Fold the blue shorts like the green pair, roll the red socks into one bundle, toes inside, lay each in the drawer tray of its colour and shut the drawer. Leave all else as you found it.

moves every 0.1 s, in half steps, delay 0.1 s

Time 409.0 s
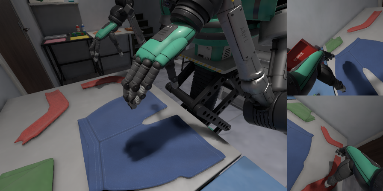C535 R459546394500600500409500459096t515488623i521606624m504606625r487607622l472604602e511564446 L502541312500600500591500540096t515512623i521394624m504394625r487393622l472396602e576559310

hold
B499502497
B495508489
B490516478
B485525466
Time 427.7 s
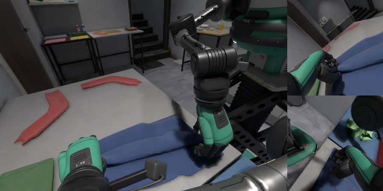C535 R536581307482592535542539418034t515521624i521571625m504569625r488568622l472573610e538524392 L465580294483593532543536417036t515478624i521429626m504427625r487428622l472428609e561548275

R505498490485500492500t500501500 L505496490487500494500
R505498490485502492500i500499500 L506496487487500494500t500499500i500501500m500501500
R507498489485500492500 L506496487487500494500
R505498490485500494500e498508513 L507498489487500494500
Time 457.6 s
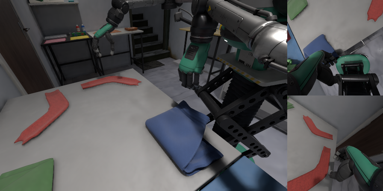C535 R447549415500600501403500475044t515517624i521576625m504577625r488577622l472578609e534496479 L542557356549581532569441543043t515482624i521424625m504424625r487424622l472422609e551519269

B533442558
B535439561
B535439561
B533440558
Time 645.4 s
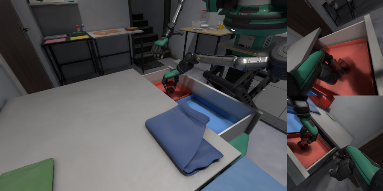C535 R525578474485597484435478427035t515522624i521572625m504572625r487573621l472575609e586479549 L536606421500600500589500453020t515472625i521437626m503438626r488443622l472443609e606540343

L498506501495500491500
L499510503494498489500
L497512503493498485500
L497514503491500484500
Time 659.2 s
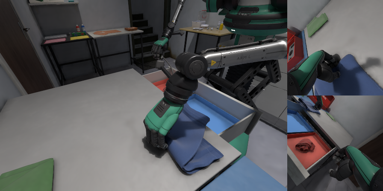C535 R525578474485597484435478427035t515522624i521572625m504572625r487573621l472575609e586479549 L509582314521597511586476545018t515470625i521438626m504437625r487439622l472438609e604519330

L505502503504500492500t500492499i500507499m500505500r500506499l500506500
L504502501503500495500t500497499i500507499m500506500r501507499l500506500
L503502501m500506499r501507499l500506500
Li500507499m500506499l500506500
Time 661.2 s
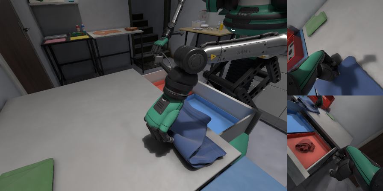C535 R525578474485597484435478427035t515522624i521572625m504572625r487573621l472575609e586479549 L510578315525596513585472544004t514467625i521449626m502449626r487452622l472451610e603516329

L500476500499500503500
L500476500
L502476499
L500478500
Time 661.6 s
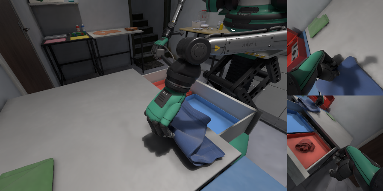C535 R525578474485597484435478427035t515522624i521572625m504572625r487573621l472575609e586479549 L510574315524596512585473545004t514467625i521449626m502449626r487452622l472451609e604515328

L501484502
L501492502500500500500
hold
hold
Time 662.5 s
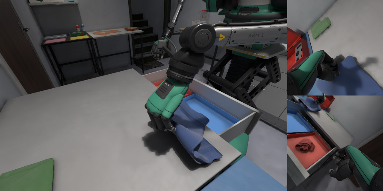C535 R525578474485597484435478427035t515522624i521572625m504572625r487573621l472575609e586479549 L511568315522597511586475545004t514467625i521449626m502449626r487452622l472451609e607513325

L505462503499500503500
L506462504499500503500
L504462505499500503500t505463483
L506464504499500503500
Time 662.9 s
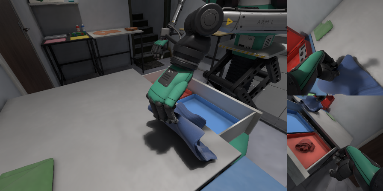C535 R525578474485597484435478427035t515522624i521572625m504572625r487573621l472575609e586479549 L512560316520597510586477545004t514467625i521448626m502449626r487452622l472451609e609511323

L505464503499500503500
L505472503
L503478501
L503488501500500500500
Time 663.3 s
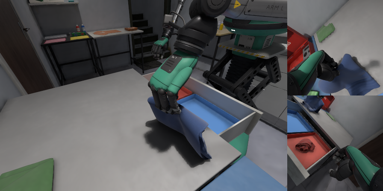C535 R525578474485597484435478427035t515522624i521572625m504572625r487573621l472575609e586479549 L513554316519598509587479545004t514467625i521448626m502449626r487452622l472451609e610510322

hold
hold
L500500500
hold
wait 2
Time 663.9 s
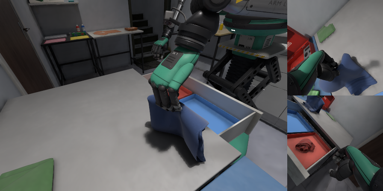C535 R525578474485597484435478427035t515522624i521572625m504572625r487573621l472575609e586479549 L513553316519598509587479545004t514467625i521448626m502449626r487452622l472451609e610509322

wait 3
L503490501
L503478503e505488496
L506466504e506482494
L508458506
L514452510
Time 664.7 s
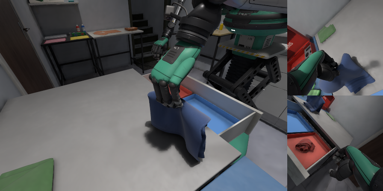C535 R525578474485597484435478427035t515522624i521572625m504572625r487573621l472575609e586479549 L514550317519598509587479545004t514467625i521448626m502448626r487452622l472451609e611508321

L519450513
L522456516
L525464519500500500500
L531470524
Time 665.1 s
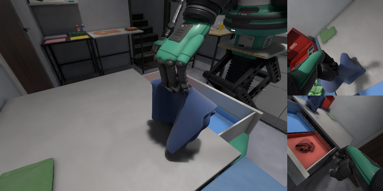C535 R525578474485597484435478427035t515522624i521572625m504572625r487573621l472575609e586479549 L518540320519598509587479545004t514467625i521448626m502448627r487452622l472451609e614504318

L533474531
L538478538
L541482541
L541486541
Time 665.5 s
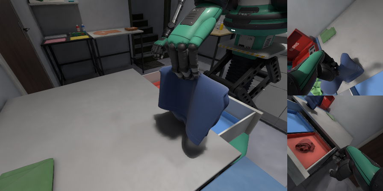C535 R525578474485597484435478427035t515522624i521572625m504572625r487573621l472575609e586479549 L524536325518598509587479545004t514467625i521448626m502448627r487452622l472451609e617504316

L539490542e523494488
L537494543
L535496543
L534500546
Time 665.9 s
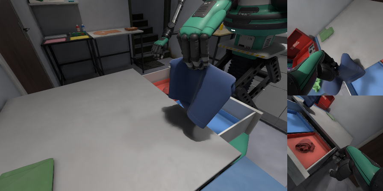C535 R525578474485597484435478427035t515522624i521572625m504572625r487573621l472575609e586479549 L533534335519598509587479545004t514467625i521448626m502448627r487452622l472451609e623504313

L534500546
L534500546501500497500
L534498546
L533498544
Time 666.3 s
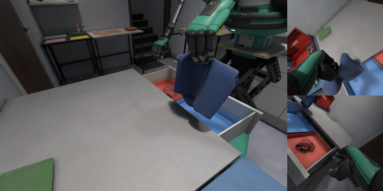C535 R525578474485597484435478427035t515522624i521572625m504572625r487573621l472575609e586479549 L539534344519598509587479545004t514467625i521448626m502448627r487452622l472451609e625504312

L533500544502500499500
L533502542
L534502541501500497500
L535504543e505496496
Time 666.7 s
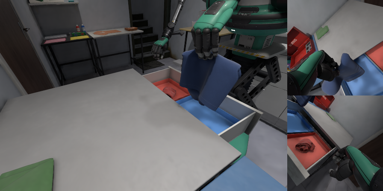C535 R525578474485597484435478427035t515522624i521572625m504572625r487573621l472575609e586479549 L546535353519598510586478545004t514467625i521448626m502448627r487452622l472451609e626505312

L538510545501500497500
L538514545
L539520542
L536522539501500497500
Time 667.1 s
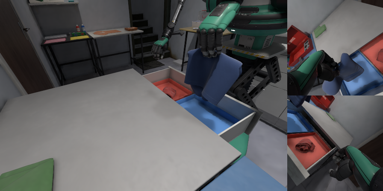C535 R525578474485597484435478427035t515522624i521572625m504572625r487573621l472575609e586479549 L554537362520597510586477545004t514467625i521448626m502448627r487452622l472451609e627506312

L535526535
L531528530
L529530524
L525534519
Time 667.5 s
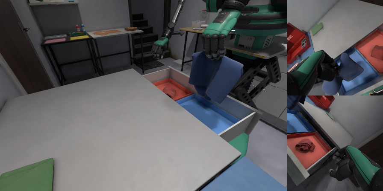C535 R525578474485597484435478427035t515522624i521572625m504572625r487573621l472575609e586479549 L561543368521597511586476545004t514467625i521448626m502448627r487452622l472451609e628508312

L524538515
L521544514
L519548513502500499500
L516548512
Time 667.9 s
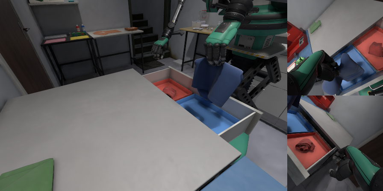C535 R525578474485597484435478427035t515522624i521572625m504572625r487573621l472575609e586479549 L565551371521597511586476545004t514467625i521448626m502448627r487452622l472451609e630512312

L513544508
L508534506
L505524503
L502512499
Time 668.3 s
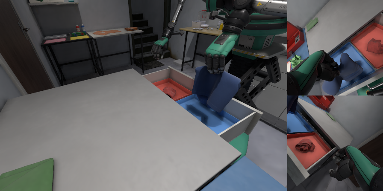C535 R525578474485597484435478427035t515522624i521572625m504572625r487573621l472575609e586479549 L567560373522597511586476545004t514467625i521448626m502448627r487452622l472451609e632515312

hold
L500500500
hold
hold
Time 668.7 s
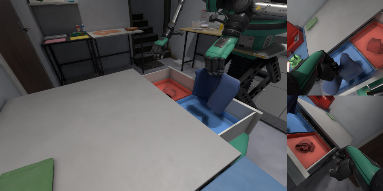C535 R525578474485597484435478427035t515522624i521572625m504572625r487573621l472575609e586479549 L568561373522597511586476545004t514467625i521448626m502448627r487452622l472451609e632515312

hold
hold
hold
hold
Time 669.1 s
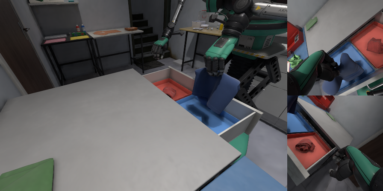C535 R525578474485597484435478427035t515522624i521572625m504572625r487573621l472575609e586479549 L568561373522597511586476545004t514467625i521448626m502448627r487452622l472451609e632515312

hold
hold
hold
hold
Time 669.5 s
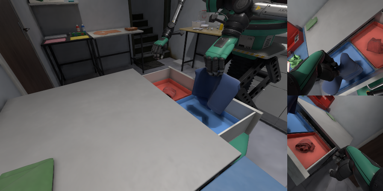C535 R525578474485597484435478427035t515522624i521572625m504572625r487573621l472575609e586479549 L568561373522597511586476545004t514467625i521448626m502448627r487452622l472451609e632515312

hold
hold
hold
hold
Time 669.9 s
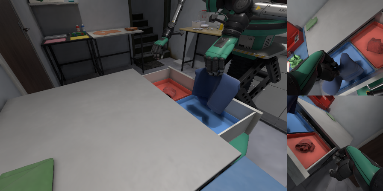C535 R525578474485597484435478427035t515522624i521572625m504572625r487573621l472575609e586479549 L568561373522597511586476545004t514467625i521448626m502448627r487452622l472451609e632515312

hold
hold
hold
hold
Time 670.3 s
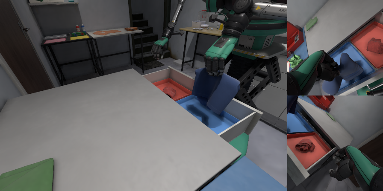C535 R525578474485597484435478427035t515522624i521572625m504572625r487573621l472575609e586479549 L568561373522597511586476545004t514467625i521448626m502448627r487452622l472451609e632515312

hold
hold
hold
hold
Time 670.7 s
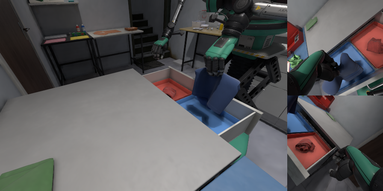C535 R525578474485597484435478427035t515522624i521572625m504572625r487573621l472575609e586479549 L568561373522597511586476545004t514467625i521448626m502448627r487452622l472451609e632515312

hold
hold
L503504501500502500500e500494500
L503510501500504500500
L504516501500504500500
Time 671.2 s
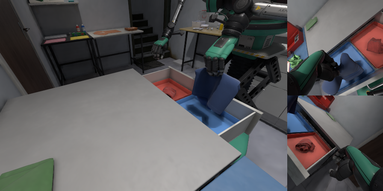C535 R525578474485597484435478427035t515522624i521572625m504572625r487573621l472575609e586479549 L568561373522597511586476545004t514467625i521448626m502448627r487452622l472451609e632515312

L505522503500506500500
L505526503499508498500
L505530503499508498500
L503532503500508500500
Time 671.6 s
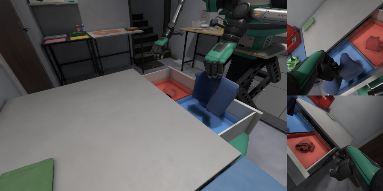C535 R525578474485597484435478427035t515522624i521572625m504572625r487573621l472575609e586479549 L569566373523597510588475541004t515467625i521448626m502448627r487452622l472451609e634516312

L503534501500510500500
L503534501502510499500
L502534499502510499500
L500532500500508500500
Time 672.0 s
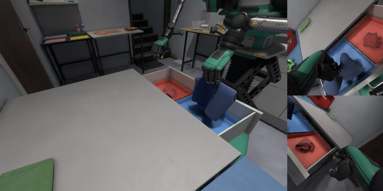C535 R525578474485597484435478427035t515522624i521572625m504572625r487573621l472575609e586479549 L569574374524597509590474534004t515467625i521448626m502448627r487452622l472451609e636518312

L500532500500506500500
L498534501499504498500
L497534497501504497500
L492532496
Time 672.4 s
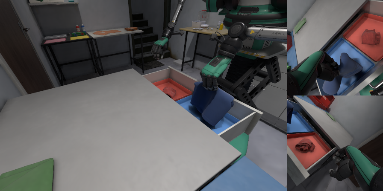C535 R525578474485597484435478427035t515522624i521572625m504572625r487573621l472575609e586479549 L569581373525596508591474531004t515467625i521448626m502448627r487452622l472451609e636520313

L492534494
L489532493499500498500
L487526492e490502503
L480522492
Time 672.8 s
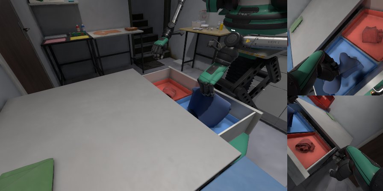C535 R525578474485597484435478427035t515522624i521572625m504572625r487573621l472575609e586479549 L567587372526596508591473530004t515467625i521448626m502449627r487452622l472451609e636522313

L475518489
L475518487500498500500
L472516486
L472516486500498500500
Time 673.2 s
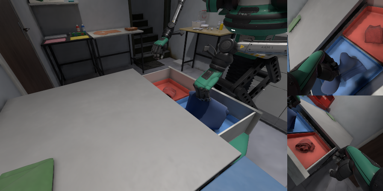C535 R525578474485597484435478427035t515522624i521572625m504572625r487573621l472575609e586479549 L562591370527596508591472530004t515467625i521448626m502449627r487452622l472451609e633523315

L474516485
L477514488501498502500
L479512488
L485508492500498500500
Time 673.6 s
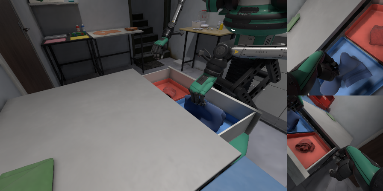C535 R525578474485597484435478427035t515522624i521572625m504572625r487573621l472575609e586479549 L558594368527596509591472531004t515467625i521448626m502449627r487452622l472451609e631524316

L490506495500498500500
L495504497
hold
hold
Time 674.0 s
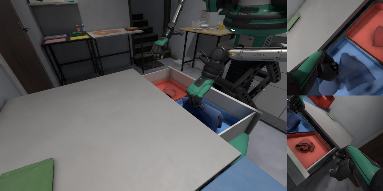C535 R525578474485597484435478427035t515522624i521572625m504572625r487573621l472575609e586479549 L555596366526596509591472532004t515467625i521448626m502449627r487452622l472451609e630525316

L500498500
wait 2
L500500500
L497500499499500503500
L497502499497502505500
L495504497497504509500
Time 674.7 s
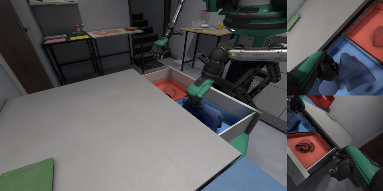C535 R525578474485597484435478427035t515522624i521572625m504572625r487573621l472575609e586479549 L555596366526596509591473532004t515467625i521448626m502449627r487452622l472451609e630525316

L493508498497504511500
L490510495496504514500
L488512495495504516500
L486512496494506519500
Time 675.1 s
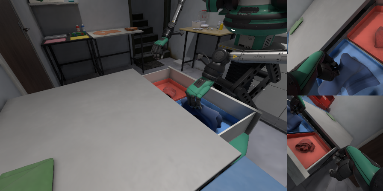C535 R525578474485597484435478427035t515522624i521572625m504572625r487573621l472575609e586479549 L553597365519598506593480530004t515467625i521448626m502448627r487452622l472451609e631526316

L488514495494506519500
L487516494494506519500
L487516494495504518500
L488516495496504520500
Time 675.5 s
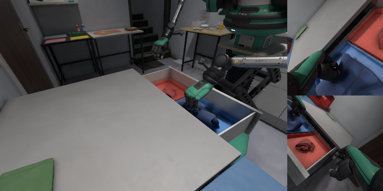C535 R525578474485597484435478427035t515522624i521572625m504572625r487573621l472575609e586479549 L550600364506600501596494527004t515466625i521448626m502448627r487452622l472451609e634528316

L488516495494502521500e507508502
L489518497494500521500
L486518496496500520500
L488522495495500518500
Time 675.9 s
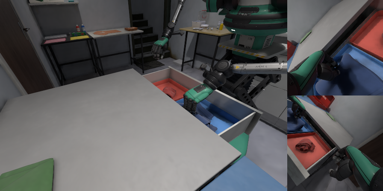C535 R525578474485597484435478427035t515522624i521572625m504572625r487573621l472575609e586479549 L546604363491600497596510525004t515466625i521447626m502448627r487452622l472451609e636531317

L488522495495500518500
L489520497495500518500
L491516497495500516500
L495514497495500512500
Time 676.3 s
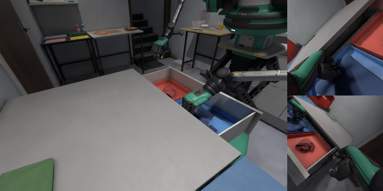C535 R525578474485597484435478427035t515522624i521572625m504572625r487573621l472575609e586479549 L543608362480598495595521525004t515466625i521447626m502448627r487452622l472451609e637534319

L496510499499500509500
L498506501499500504500
hold
hold
